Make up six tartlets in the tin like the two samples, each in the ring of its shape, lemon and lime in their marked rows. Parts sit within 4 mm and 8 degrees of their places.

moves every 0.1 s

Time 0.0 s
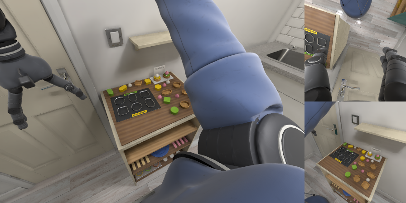C546 R419579316501600499423500436152t500408677i515590678m485590678e504487383

R500499498
B499500495
B496499484
B492498468
B489498453
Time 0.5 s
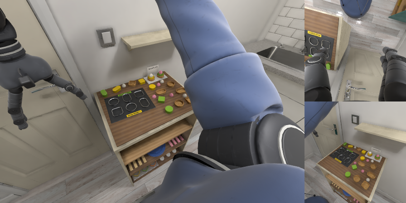C546 R420579316501600499423500436152t500408677i515590678m485590678e502487383

B486498441
B484498433
B483497428
B483497428
B483497432
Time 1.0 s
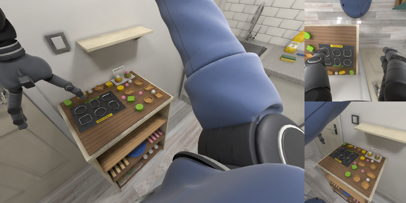C546 R419579316501600499423500436152t500408677i515590678m485590678e504487383

B485498440
B488498452
B492499467
B496499484
hold
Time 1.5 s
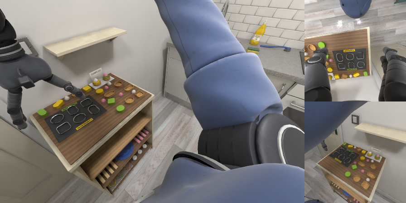C546 R418579317500600499423500436152t500408677i515590678m485590678e503487383

hold
hold
hold
hold
hold
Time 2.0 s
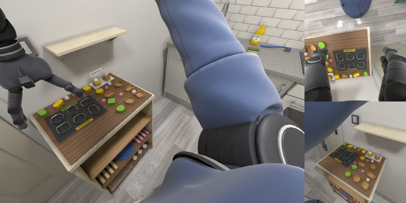C546 R419579316501600499423500436152t500408677i515590678m485590678e504487383

hold
R505504506500502500500t500502500i500498500m500498500e512497502
R511509515500504500500t500511500i500489500m500489500e524489501
R518514525500507500500t500512500i500488500m500488500e538481499
R523518532500509500500t500510499i500489499m500489499e545477497
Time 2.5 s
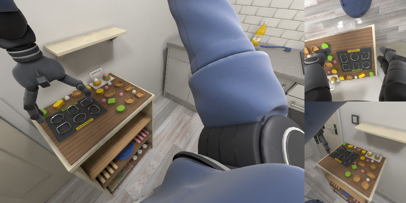C546 R424584324501600499419500442137t500419677i515579679m485579679e513482382

R526521537500509501500t500508499i500490499m500490499e547479496
R527521539500509501500t500507500i500489500m500489500e544495505
R527522539501510500500t500506500i500488500m500488500e539513515
R527523539501510500500t500506500i500488500m500488500e536522518
R527523539501509500500t500507500i500488500m500488500e536523517
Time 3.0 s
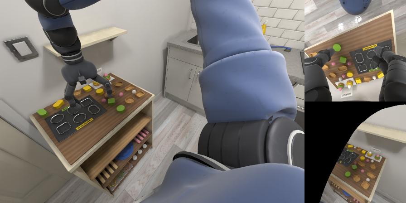C546 R438596346500600499410500457110t500429677i515562678m485562678e534482386

R527522539501509500500t500508500i500488500m500488500e536523515
R527523538501510500500t500508500i500488500m500488500e534523513
R527523538501510500500t500509500i500495500m500495500e534524512
R527523538501509500500t500509500i500495500m500495500e534524511
R527524539501509500500t500510500i500496500m500496500e533524509
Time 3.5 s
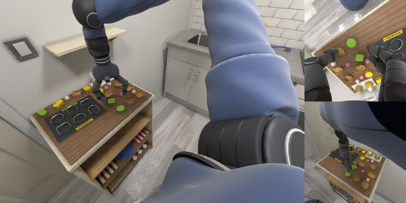C546 R452609367500600499404499473085t500442677i515550678m485550678e552494392

R526524539502510500500t500510500
R526524537501510499500t500501500
R523523532501509499500t500510499i500490499m500490499
R518521525502509500500t500502500i500498500m500498500e519518504
R510517514502508500500t500514498i500491499m500491499e511512503
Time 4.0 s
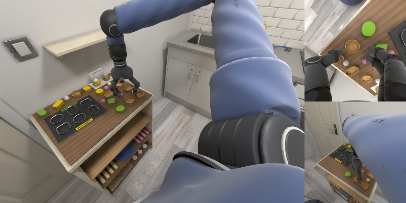C546 R464622384500600499401500490068t500452676i515543678m485543678e566505395

R504511505501506500500t500499500i500504500m500504500
R501505500
R500501499501501500500t500495501i500506501m500506501
hold
hold
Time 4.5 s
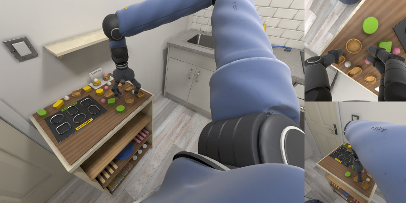C546 R464625385500600500400500494072t500452677i515547678m485547678e567507396

hold
hold
hold
R500498498
R500497497
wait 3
R502504497t500505500i500495500m500495500
